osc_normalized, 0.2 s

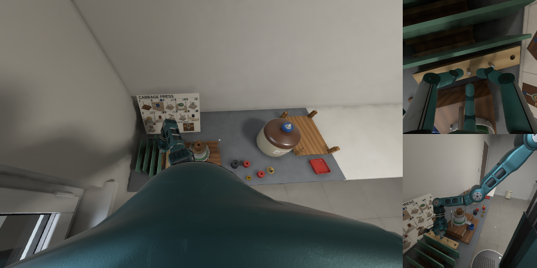R 491 172 70, 10 2 -99, 69 -72 6, 30, tips 0 -23 153, 20 12 152, -20 12 152. Base. Camera 95 -8 913, 49 -6 -87, -11 -99 0

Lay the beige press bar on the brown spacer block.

[0.004, 0.003, -0.111, 0.000, 0.000, 0.000, 0.60, 0.000, 0.000, 0.000, 0.000, 0.000, 0.000, 0.000, 0.000, 0.000, 0.000, 0.000, 0.000]
